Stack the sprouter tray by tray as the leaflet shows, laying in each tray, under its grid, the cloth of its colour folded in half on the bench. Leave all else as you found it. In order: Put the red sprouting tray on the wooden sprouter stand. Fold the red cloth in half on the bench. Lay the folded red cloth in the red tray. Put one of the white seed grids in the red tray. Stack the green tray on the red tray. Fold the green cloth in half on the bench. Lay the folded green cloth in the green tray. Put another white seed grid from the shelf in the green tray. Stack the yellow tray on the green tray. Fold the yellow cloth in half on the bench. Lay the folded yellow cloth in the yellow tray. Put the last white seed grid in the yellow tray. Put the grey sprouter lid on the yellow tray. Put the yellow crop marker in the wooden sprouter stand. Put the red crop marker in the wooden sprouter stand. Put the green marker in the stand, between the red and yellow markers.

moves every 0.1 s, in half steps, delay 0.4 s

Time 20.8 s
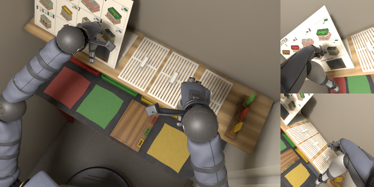C570 R535674308500600500519500598096t515488623i521606624m504606625r487607622l472604602e552680230 L466695368500600500481500402096t515512623i521394624m504394625r487393622l472396602e403691310

hold
E510495
E536482
E569466
E598451
E611445
E605448
E580461
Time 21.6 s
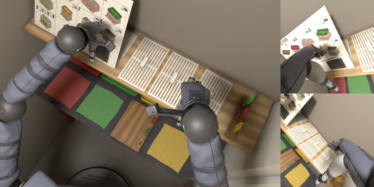C570 R535674308500600500519500598096t515488623i521606624m504606625r487607622l472604602e552680230 L466695368500600500481500402096t515512623i521394624m504394625r487393622l472396602e403691310

hold
hold
hold
hold
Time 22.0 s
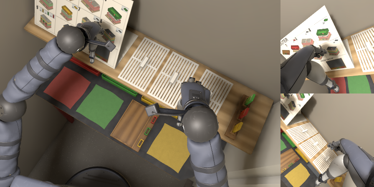C570 R535674308500600500519500598096t515488623i521606624m504606625r487607622l472604602e552680230 L466695368500600500481500402096t515512623i521394624m504394625r487393622l472396602e403691310

hold
hold
hold
E507506
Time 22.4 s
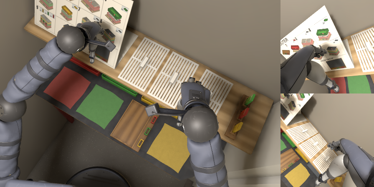C570 R535674308500600500519500598096t515488623i521606624m504606625r487607622l472604602e552680230 L466695368500600500481500402096t515512623i521394624m504394625r487393622l472396602e403691310

E529525
E562552
E593579
E612594
E611593
E590576
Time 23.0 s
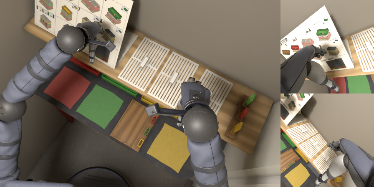C570 R535674308500600500519500598096t515488623i521606624m504606625r487607622l472604602e552680230 L466695368500600500481500402096t515512623i521394624m504394625r487393622l472396602e403691310

E556547
hold
hold
hold
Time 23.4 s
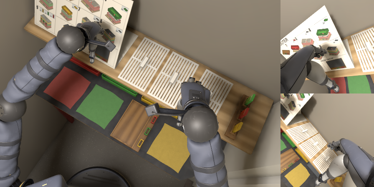C570 R535674308500600500519500598096t515488623i521606624m504606625r487607622l472604602e552680230 L466695368500600500481500402096t515512623i521394624m504394625r487393622l472396602e403691310

hold
hold
hold
E498500
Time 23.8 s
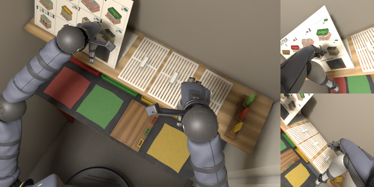C570 R535674308500600500519500598096t515488623i521606624m504606625r487607622l472604602e552680230 L466695368500600500481500402096t515512623i521394624m504394625r487393622l472396602e403691310

E485499
E463497
E434495
E405492
E379490
E357488
E342487
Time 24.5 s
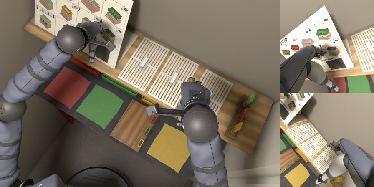C570 R535674308500600500519500598096t515488623i521606624m504606625r487607622l472604602e552680230 L466695368500600500481500402096t515512623i521394624m504394625r487393622l472396602e403691310

E332487
E330486
E335487
E347488
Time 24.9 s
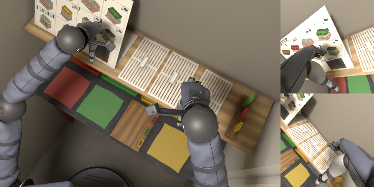C570 R535674308500600500519500598096t515488623i521606624m504606625r487607622l472604602e552680230 L466695368500600500481500402096t515512623i521394624m504394625r487393622l472396602e403691310

E365489
E389491
E418493
E450496
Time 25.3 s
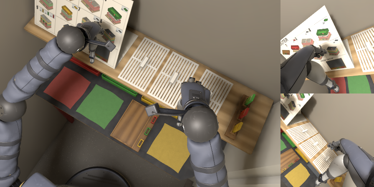C570 R535674308500600500519500598096t515488623i521606624m504606625r487607622l472604602e552680230 L466695368500600500481500402096t515512623i521394624m504394625r487393622l472396602e403691310

hold
hold
hold
hold
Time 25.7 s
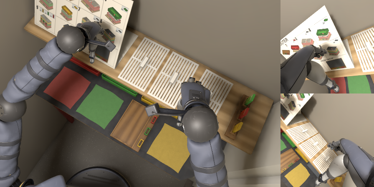C570 R535674308500600500519500598096t515488623i521606624m504606625r487607622l472604602e552680230 L466695368500600500481500402096t515512623i521394624m504394625r487393622l472396602e403691310

hold
hold
L488500484
L475502466
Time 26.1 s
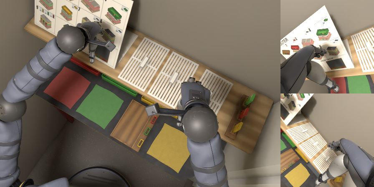C570 R535674308500600500519500598096t515488623i521606624m504606625r487607622l472604602e552680230 L466695368500600500481500402096t515512623i521394624m504394625r487393622l472396602e403691310

L459504446
L449506433e413494504
L444512427e408488494
L445518426e412494493
L444524429e415498490
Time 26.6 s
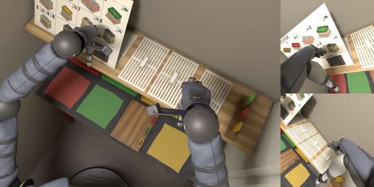C570 R536675308500600500519500598096t515488623i521606624m504606625r487607622l472604602e552680230 L463695363500600500481500402096t515512623i521394624m504394625r487393622l472396602e398691311

L443534438e417498484
L447552453e424512490
L453566468
L462580481
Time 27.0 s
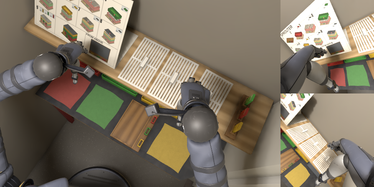C570 R535674308500600500519500598096t515488623i521606624m504606625r487607622l472604602e552680230 L451699348500600501481501402096t515512623i521394624m504394625r487393622l472396602e379690311

L470584487
L476588491
L478588491e461538505
L479590492e463538504
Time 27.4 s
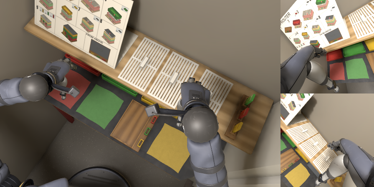C570 R535674308500600500519500598096t515488623i521606624m504606625r487607622l472604602e552680230 L441709339500600501481501402096t515512623i521394624m504394625r487393622l472396602e362693309

L481590494e469540506
L482590497e471542506
L482590497e474542505
L484590497e476542503
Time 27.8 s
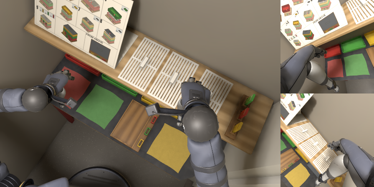C570 R535674308500600500519500598096t515488623i521606624m504606625r487607622l472604602e552680230 L435730337500600500481500402096t515512623i521394624m504394625r487393622l472396602e352702311

L484590497e479552508
L484590497e481556509
L484590497
L485590500
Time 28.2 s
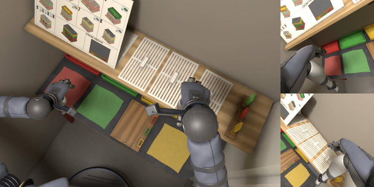C570 R535674308500600500519500598096t515488623i521606624m504606625r487607622l472604602e552680230 L431749336500600500481500402096t515512623i521394624m504394625r487393622l472396602e346711312

L486590498
L488592499
L490592499e489542501
L490592499
